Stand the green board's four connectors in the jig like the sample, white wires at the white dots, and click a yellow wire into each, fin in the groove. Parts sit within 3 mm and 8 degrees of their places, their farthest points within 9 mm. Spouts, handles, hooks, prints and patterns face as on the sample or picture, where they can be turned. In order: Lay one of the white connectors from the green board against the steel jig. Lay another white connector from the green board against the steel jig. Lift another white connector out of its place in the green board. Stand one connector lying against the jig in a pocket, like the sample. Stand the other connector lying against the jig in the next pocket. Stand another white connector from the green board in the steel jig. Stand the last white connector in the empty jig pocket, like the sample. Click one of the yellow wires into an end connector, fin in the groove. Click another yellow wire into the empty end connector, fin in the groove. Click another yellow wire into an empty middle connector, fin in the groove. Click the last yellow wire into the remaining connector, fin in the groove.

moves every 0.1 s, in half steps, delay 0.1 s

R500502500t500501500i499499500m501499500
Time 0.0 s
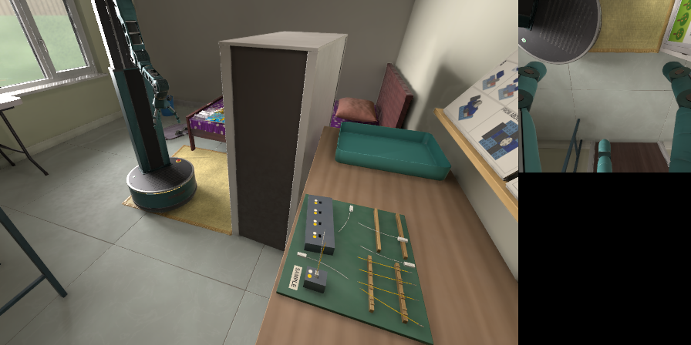C534 R353644605500600500567500426148t500416653i573542653m427542653e325560636

Rt500504500i494496501m506496501
Rt500523506i480488506m520488506
Rt500530507i480488505m520488505
Rt500530505i480488503m520488503
Rt500530501i479488501m521488501
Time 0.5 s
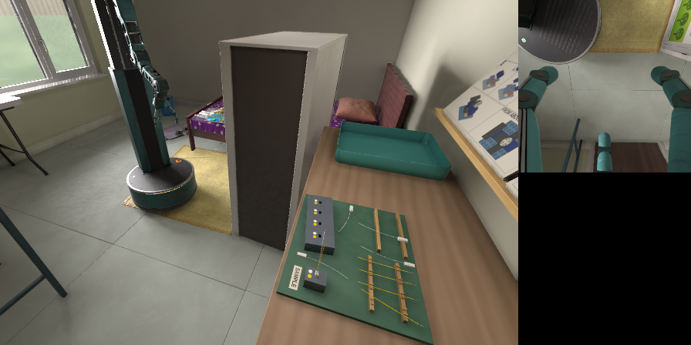C534 R353644605500600500567500426116t500435658i558533657m442533657e325560636

Rt500526499i480488500m520488500
Rt500522497i480488498m520488498
Rt500515496i483490497m520489497
Rt500512494i487493496m517490495
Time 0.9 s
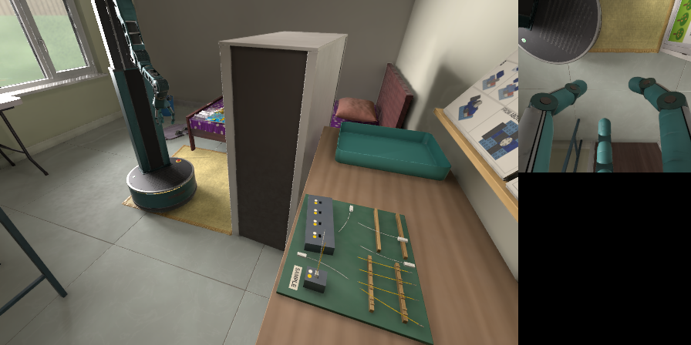C534 R353644605500600500567500426058t500468658i534520658m466520658e325560636

Ri491495496
hold
hold
hold
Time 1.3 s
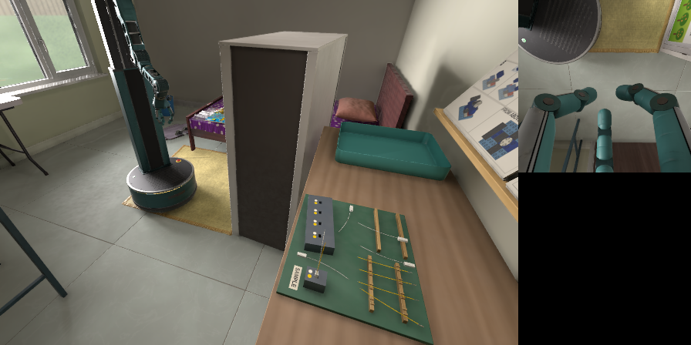C534 R353644605500600500567500426026t500480652i521512653m482510653e325560636

hold
hold
R500504500
hold
R501504499
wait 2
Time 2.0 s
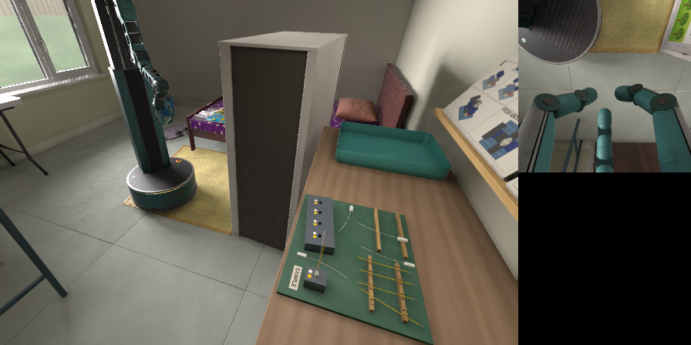C534 R353644605500600500567500426026t500481652i520512652m482510653e325560636

R523490489489512498500
R547474477478524494500
R561462474473530492500
R568456477472536489500
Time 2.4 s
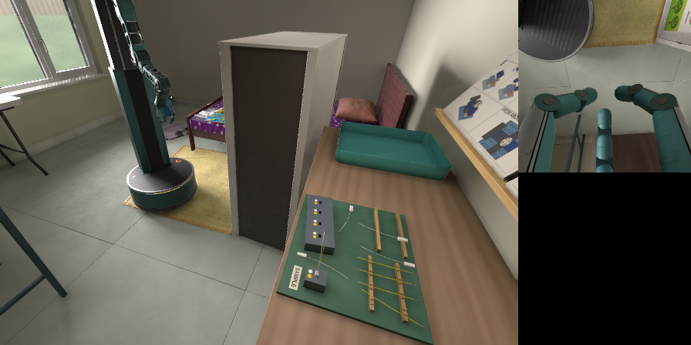C534 R359641602502600492560493421026t500481652i520512652m482510653e325560637

R570450484475540486500
R568444493478542483500
R565438504483544483500
R562434515487544481500
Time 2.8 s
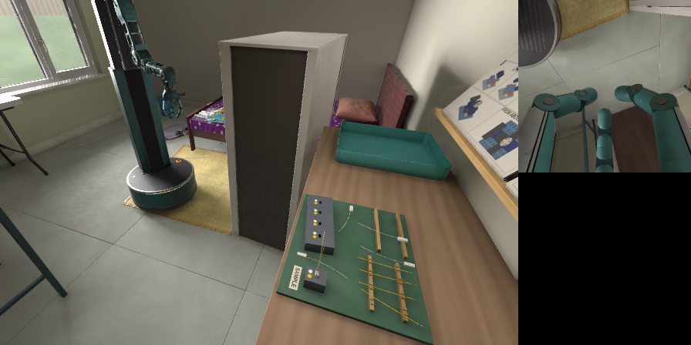C534 R374630598505596472534472410026t500481652i520512652m482510653e326560639

R560432526493544481500
R553430539499544480500
R545432548505542483500
R538434557509540484500
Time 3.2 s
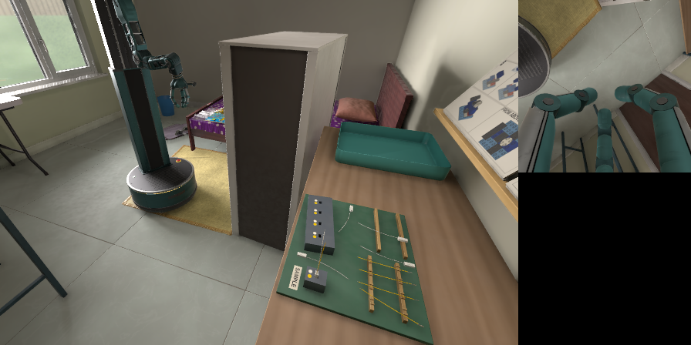C534 R387614603508593464498464407026t500481652i520512652m482510653e326561642

R531434565513536485500
R524438569516532485500
R517440571519530487500
R511444572522526490500
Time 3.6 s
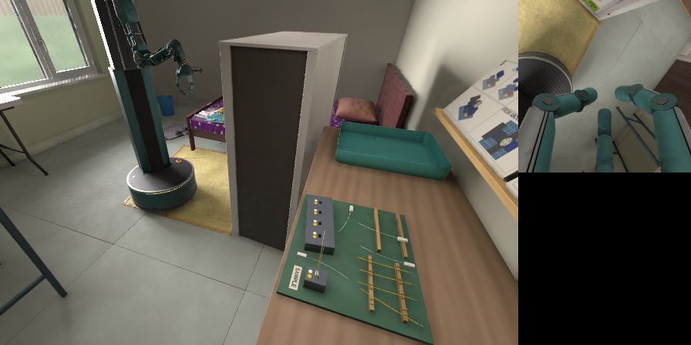C534 R394599617509595470469474408026t500481652i520512652m482510653e326561644

R505456561519520493500
R501468547515514495500
R500484527510508498500
hold
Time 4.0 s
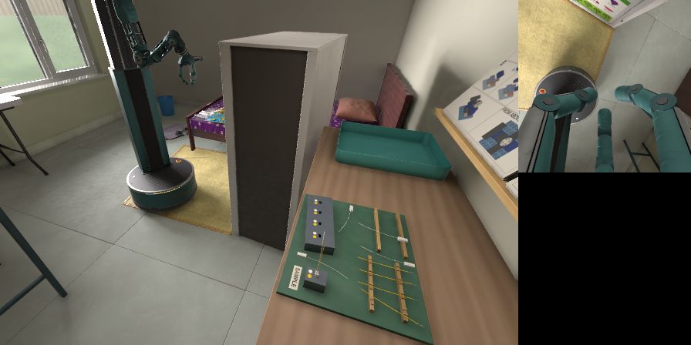C534 R395589631511598481454489412026t500481652i520512652m482510653e325561646

hold
R501502499
hold
hold
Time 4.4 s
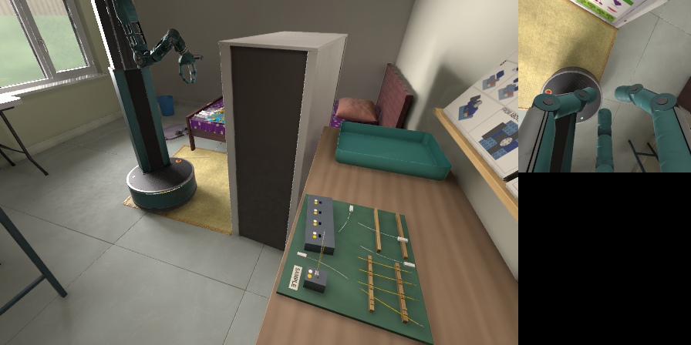C534 R395588632511598483453490412026t500481652i520512652m482510653e325561646

B500500497
B500500490
B500500478
B500500466
B500500455
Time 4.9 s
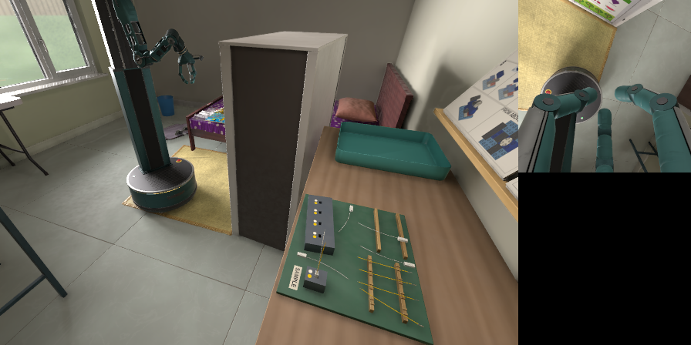C534 R394588629510598482450490414026t500481652i520512652m482510653e325561645

R498502499 B500500446
R498502499 B500500439
R498502499 B500500432
B500500427
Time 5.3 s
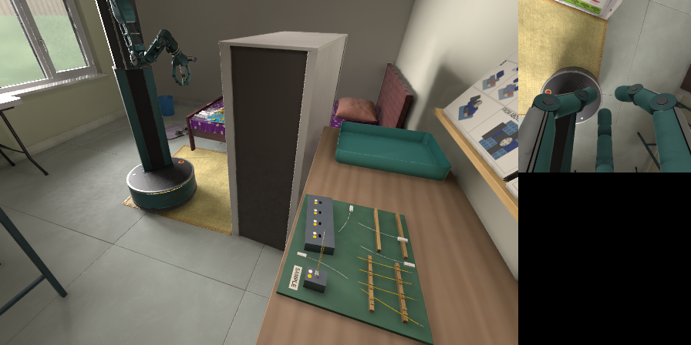C534 R389588617508598481439490421026t500481652i520512652m482510653e321561641

B500500423
B500500422
B500500422
B500500424
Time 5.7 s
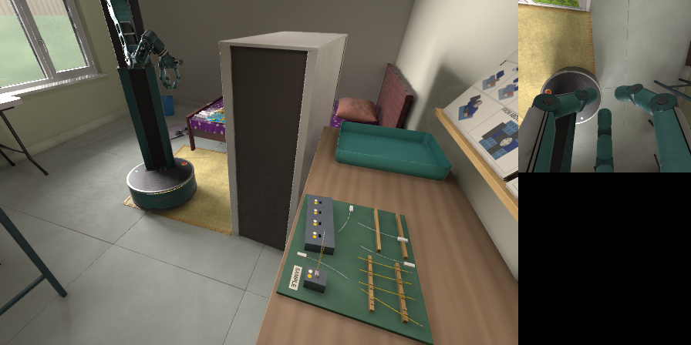C534 R373588595503598480422490439026t500481652i520512652m482510653e315561637

B500500427
B500500433
B500500440
B500500448
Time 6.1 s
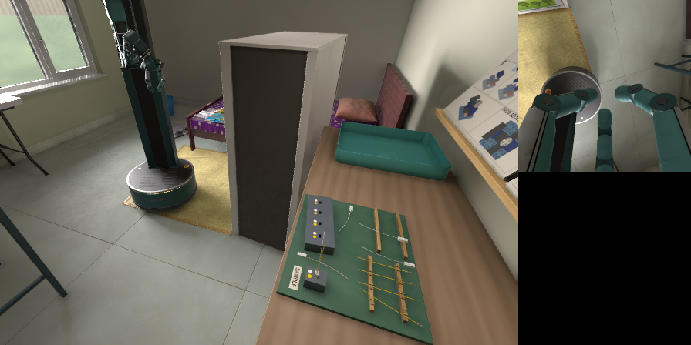C534 R358588582499598480411490455026t500481652i520512652m482510653e308561634

B500500457
B500500468
B500500479
R502502500 B500500491
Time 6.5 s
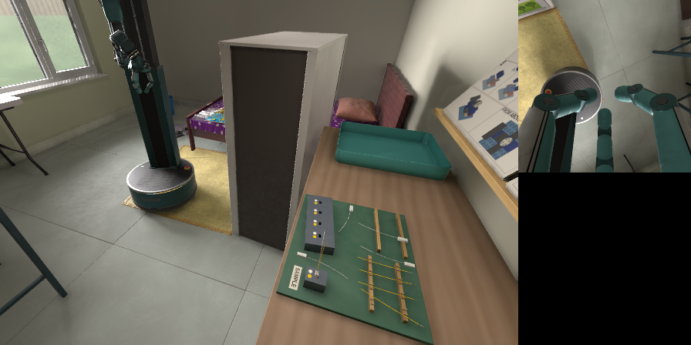C534 R344588574496598480405490470026t500481652i520512652m482510653e304561633

B501500499
B504500503
B508500504
B513500506
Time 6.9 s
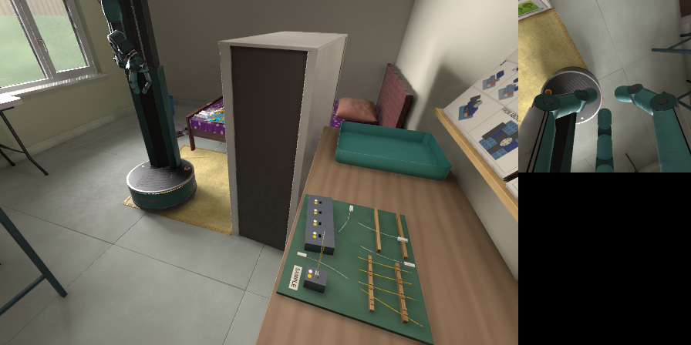C534 R343588573496598480405490472026t500481652i520512652m482510653e303561632

B516500507
B520500509
B523500510
B527500512
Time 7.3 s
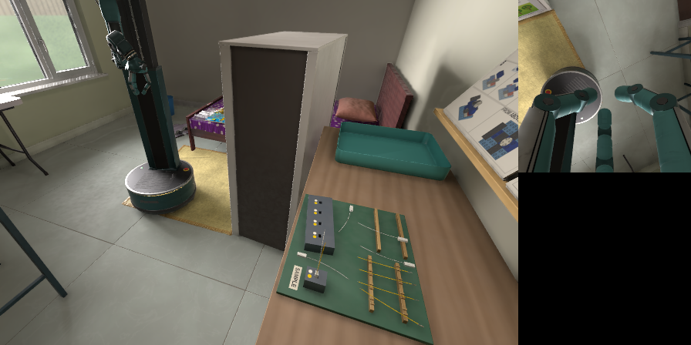C534 R344588567496598480405490470026t500481652i520512652m482510653e304561625

B530500514
R502504500 B534501515
B537501517
B540501517
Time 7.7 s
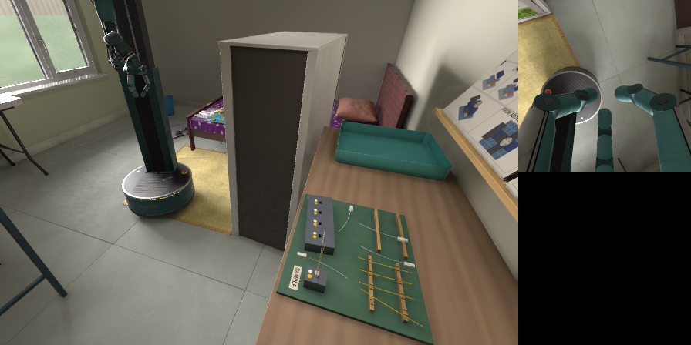C534 R348588556497598480407490466026t500481652i520512652m482510653e305561613

B543501517
B547501519
B550501521
B552501522
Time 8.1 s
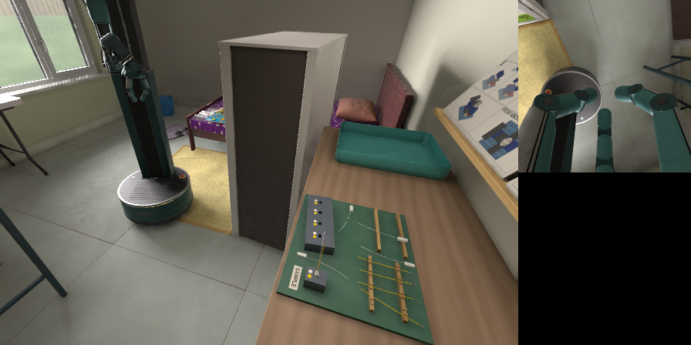C534 R354589538498598480409490461026t500481652i520512652m482510653e307561595

R501496514 B554501523
B557501525
B560502526
B562502527
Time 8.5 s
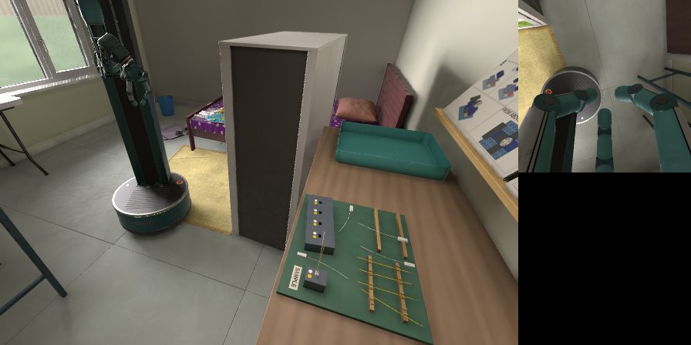C534 R362588521500598479412490454026t500481652i520512652m482510653e312561573

B564502527
B566502527
B568502528
B570502529
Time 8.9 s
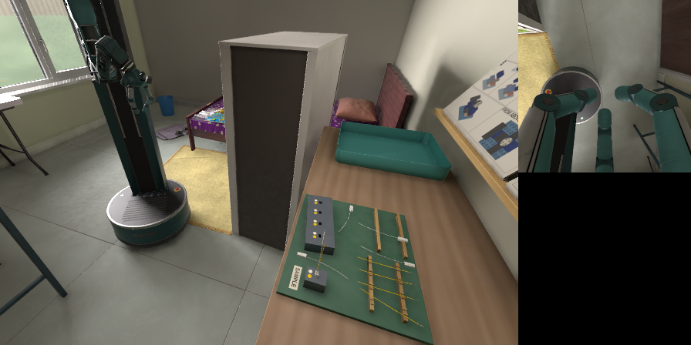C534 R374588498501598480416490447026t500481652i520512652m482510653e319561546

B571502530
B572502531
B573502531
B575502532
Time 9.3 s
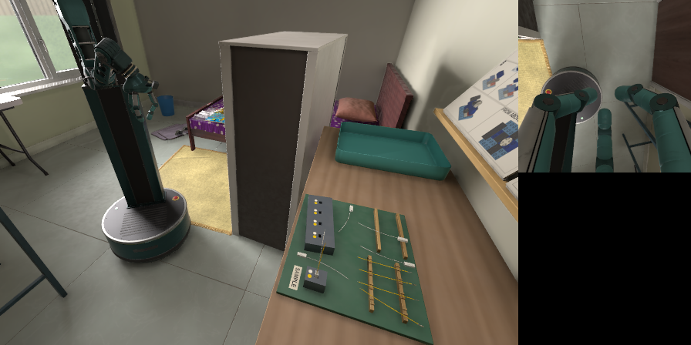C534 R388588475503598480421490439026t500481652i520512652m482510653e330561518

B575503532
B576503533
R500504489500500500500 B576503532
B577502531
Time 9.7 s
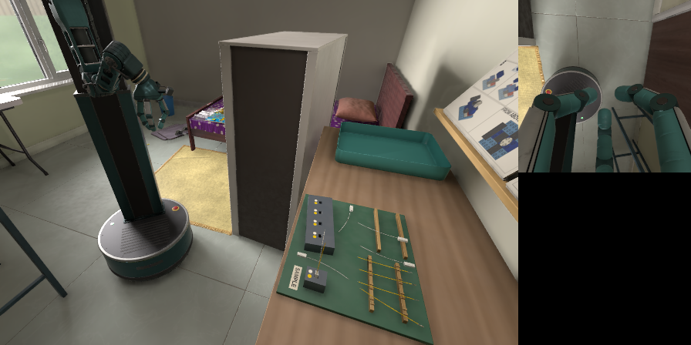C534 R405588457505598480427490433026t500481652i520512652m482510653e346561488

B576502531
B576503532
B575503533
B575503531
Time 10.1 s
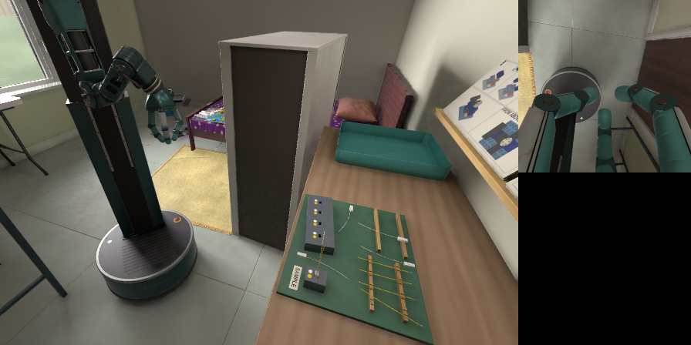C534 R428589431507598481435490425026t500481652i520512652m482510653e363561460

R501500498 B574502530
B573502530
B573502531
B571503531
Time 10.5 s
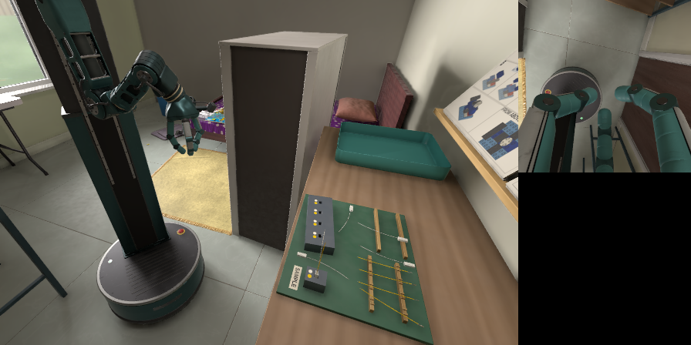C534 R450589412509598481442490419026t500481652i520512652m482510653e382561435

B570502530
B568502528
B566502527
B564502527
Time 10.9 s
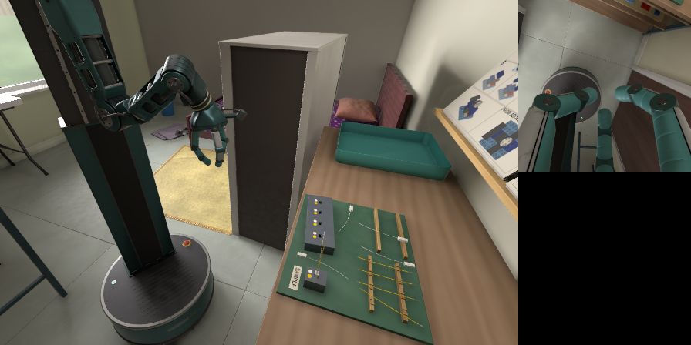C534 R473589397511598482450490414026t500481652i520512652m482510653e403561413

B563502526
B560502525
B557502523
B554501521
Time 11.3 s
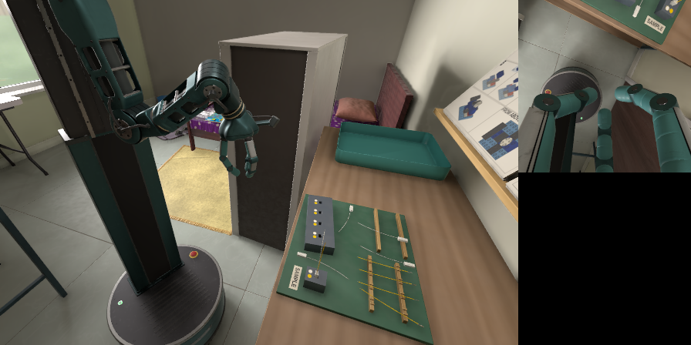C534 R494589385512598483458490410026t500481652i520512652m482510653e424561395

B552501520
B550501520
B547501519
R500500500 B543501517
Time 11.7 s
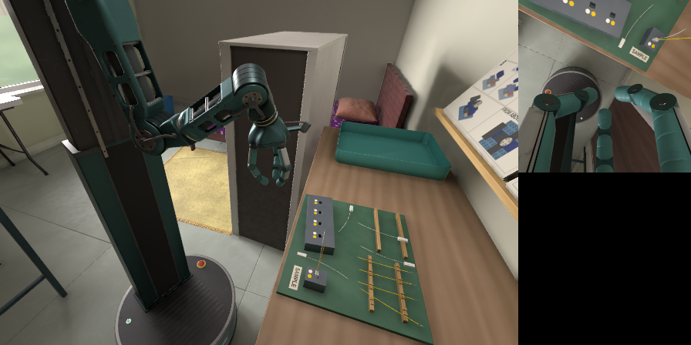C534 R513589376513598484464490407026t500481652i520512652m482510653e442561382

B540501516
B537501514
B534501512
B530500510
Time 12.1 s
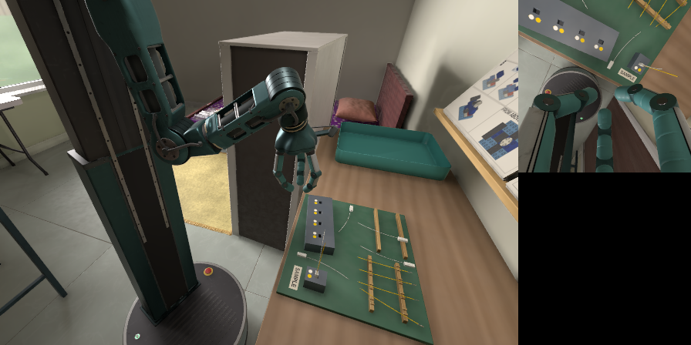C534 R528589371514598485469490405026t500481652i520512652m482510653e456561372

B527500509
B524500509
B520500508
B516500506
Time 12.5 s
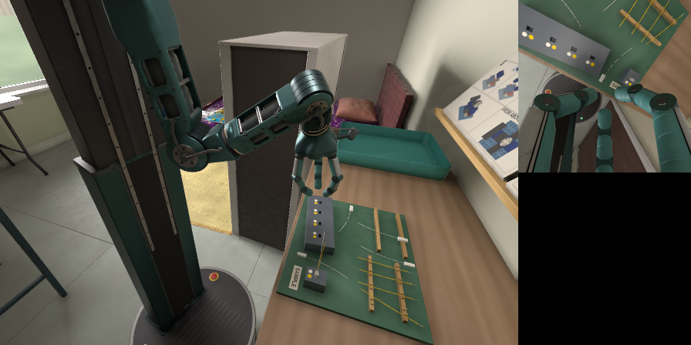C534 R538589367514598485472490404026t500481652i520512652m482510653e467561366

B512500506
B508500505
B505500503
hold
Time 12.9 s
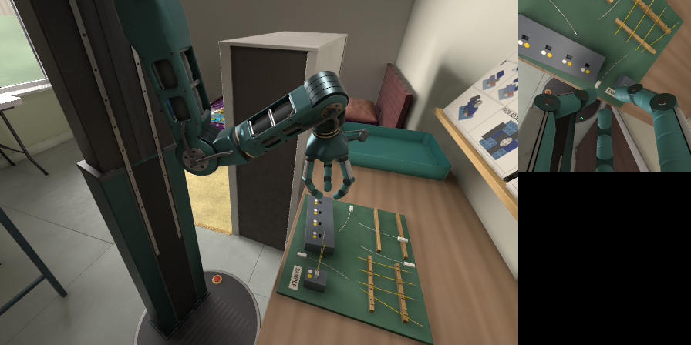C534 R543589365515598485474490404026t500481652i520512652m482510653e471561363

hold
hold
B500500500 E506500
E527502
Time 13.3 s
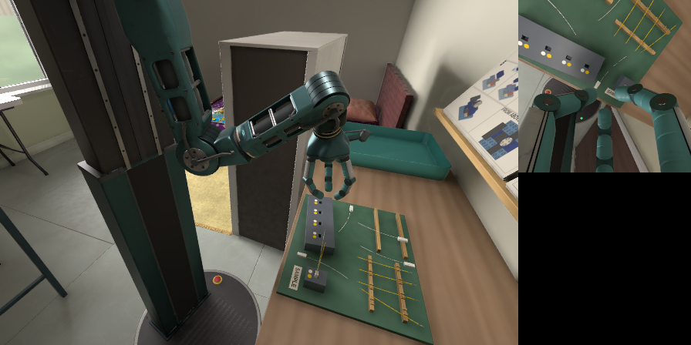C534 R543589365515598485474490404026t500481652i520512652m482510653e472561363

E558504
E588507
E603508
E597507
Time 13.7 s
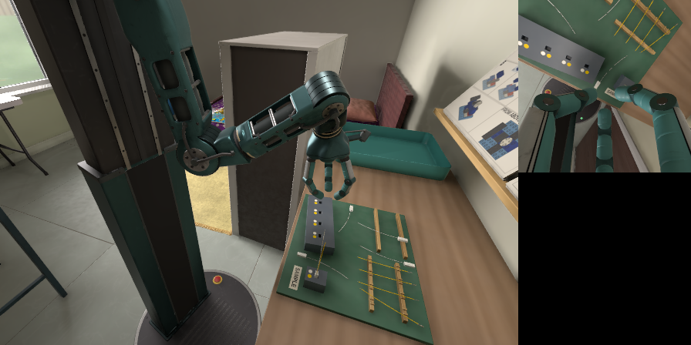C534 R543589365515598485474490404026t500481652i520512652m482510653e472561363

E571505
hold
hold
hold
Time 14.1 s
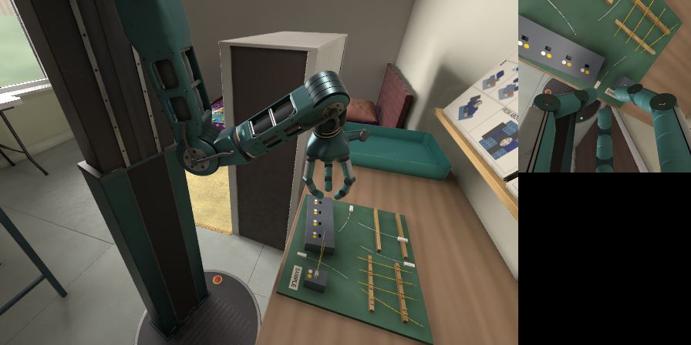C534 R543589365515598485474490404026t500481652i520512652m482510653e472561363

hold
hold
hold
R498504498500498500500
R492526494502492502500
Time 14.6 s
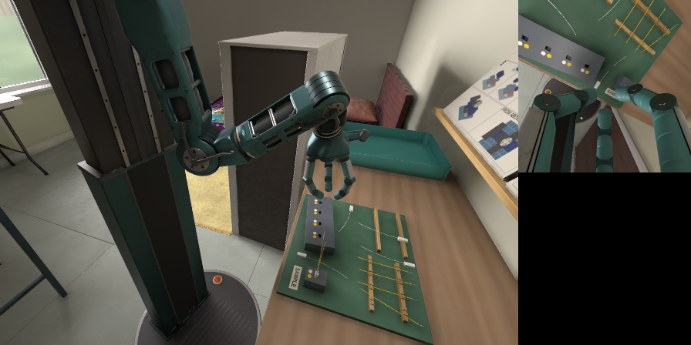C534 R543589365515598485474490404026t500481652i520512652m482510653e472561363

R481554489502484506500
R475574483504476506500
R471586480504470506500
R469590478504470508500
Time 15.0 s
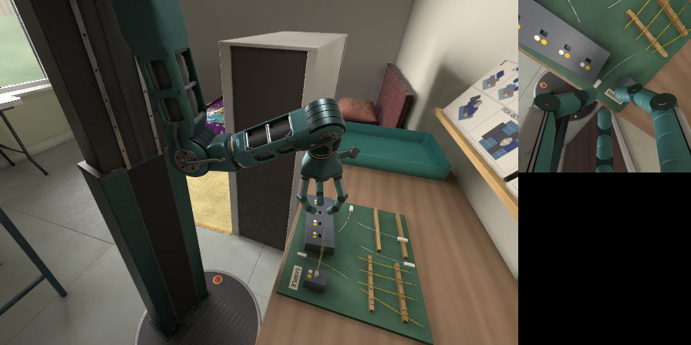C534 R539601362513599490488491401026t500481652i520512652m482510653e468562363

R469590480504470508500
R471588482504472508500
R473582482504474508500
R479564485502478506500
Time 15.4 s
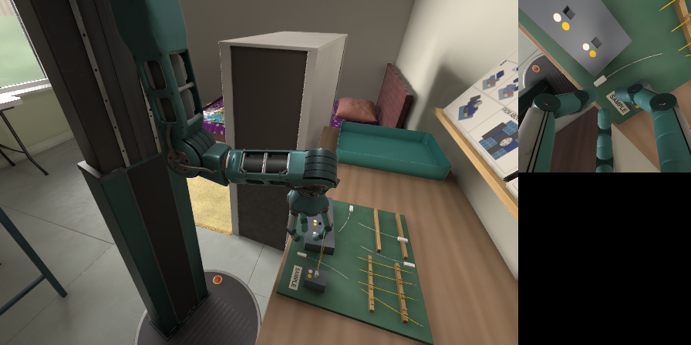C534 R532621358509600496510495401026t500481652i520512652m482510653e465562362

R483544489502484504500
R492522494500492502500
hold
hold
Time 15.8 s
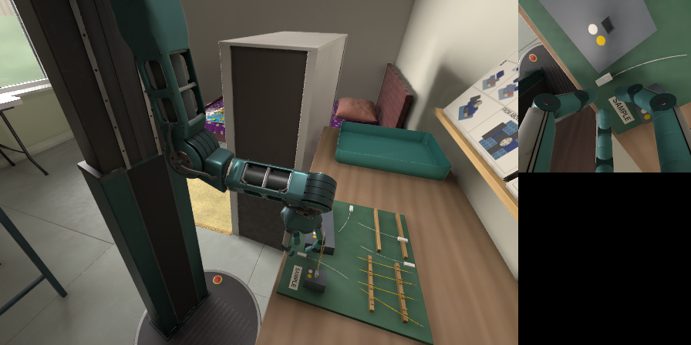C534 R529629356506600498520497402026t500481652i520512652m482510653e467562361

R502500500
hold
R502504502
R511520509500498500500
R519538515
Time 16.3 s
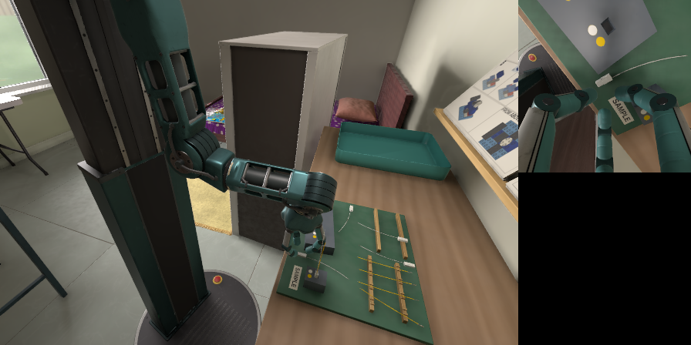C534 R529629356506600498520496402026t500481652i520512652m482510653e467562361

R515538511
R506528506
R500514502
hold
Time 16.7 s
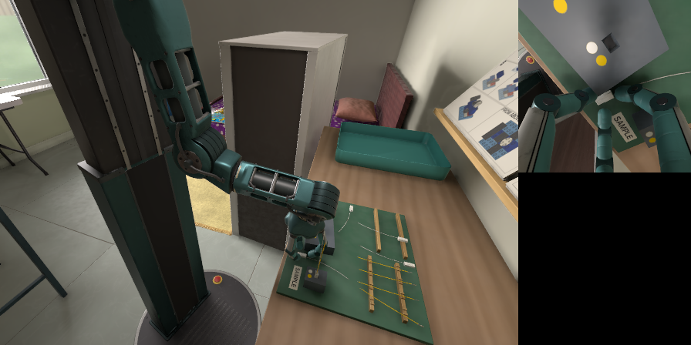C534 R532637359506600497521496402026t500481652i520512652m482510653e471561360

Rm501500500
hold
hold
hold
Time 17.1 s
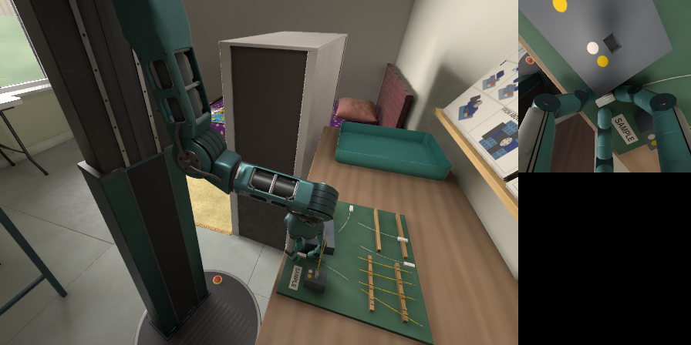C534 R532637359507600498521496402025t500481652i520512652m483510653e471561360

hold
R500498500
hold
hold
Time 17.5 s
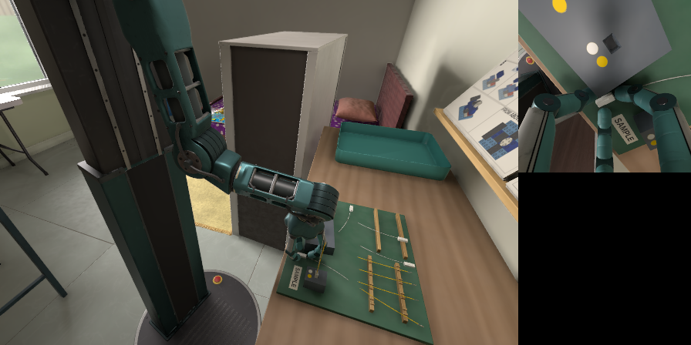C534 R532637359507600498521496402025t500481652i520512652m483510652e471561360

hold
R500502498502498500500t500502500i496498500m502499500
R500502496502496500500
R496500494500492500500i496498500
R494500494500486500500i498499499m502499499
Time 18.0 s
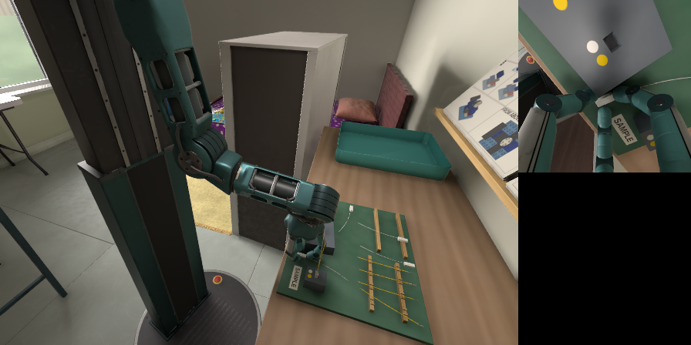C534 R532637358507600499523497403021t500482652i518510652m485509652e471561360

R490500495500484500500t500505498i494497497m507496497
R488500495500482500500t500501500i498499500m501500500
R486500495500480500500t500501499i498499499m502499499
R486500495500482500500t500503499i496497498m504498498
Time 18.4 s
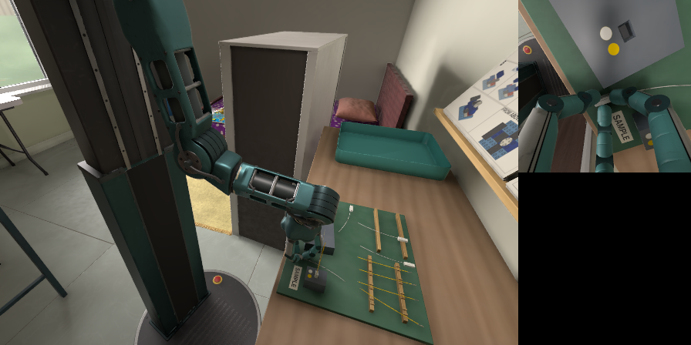C534 R530637357507600500535497406014t500485651i514508651m488507651e471561360

R488500495500486500500i495497498
R492500496500488500500t500498502i502501502m497502502
R494500498t500496502m494503503
Ri505503503m493504503
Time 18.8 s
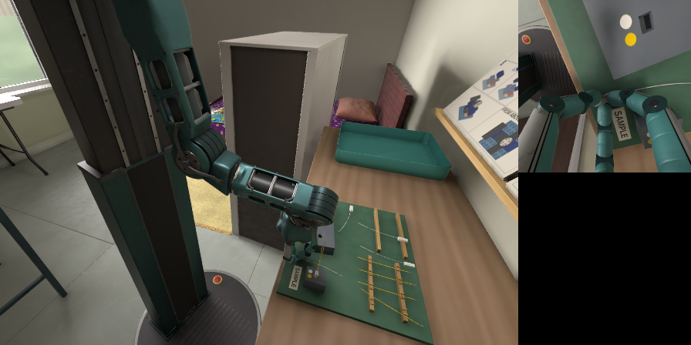C534 R527637356507600500545497411011t500485652i512507651m489506651e471561360

Rm497502501
hold
Ri503502502m501499500
hold
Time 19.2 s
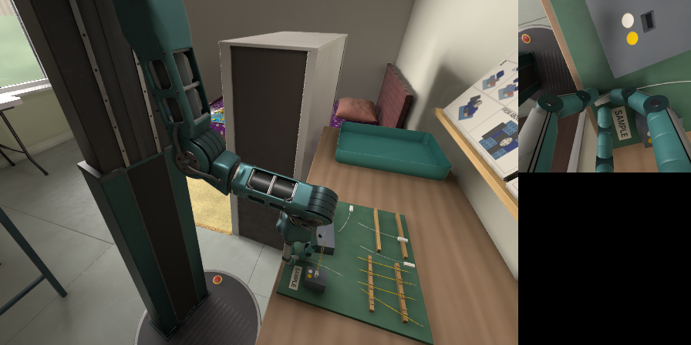C534 R527637356507600500545497411018t500482653i514508652m484509653e471561360

Ri503502502
Rt500501500
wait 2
R498486500500502500500t500499500i504502502m499500500
R498472502500508500500t500496500i507504502m497502500
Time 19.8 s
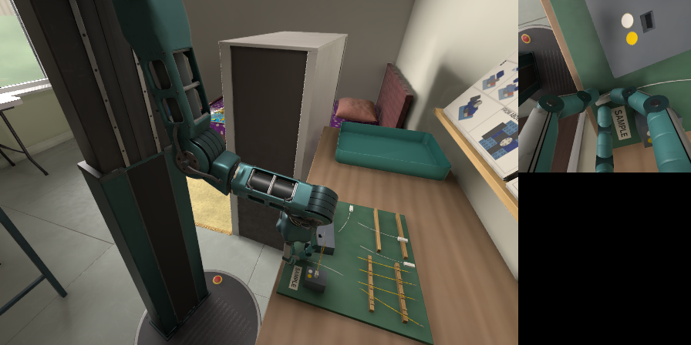C534 R527637356507600500545497411017t500483653i515508652m485508653e470561360

R500476502500526502500i503502500
R498488502500544504500i501500499
R498496500502550504500
R498496500502550502500i499499499
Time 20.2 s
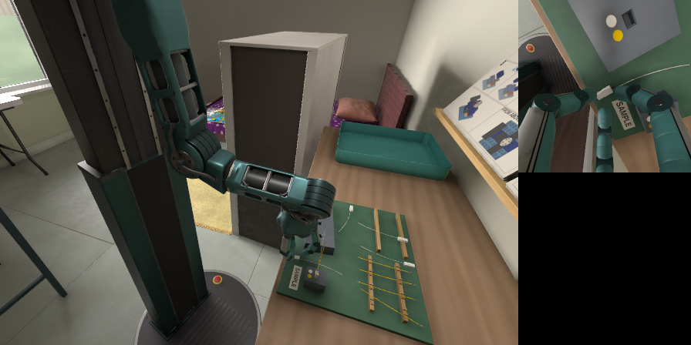C534 R527632356506600499527497404025t500480653i519511654m483510653e467562361

R498496500502550502500
R498496500502548502500
R500496500502548502500
R498498502500548502500
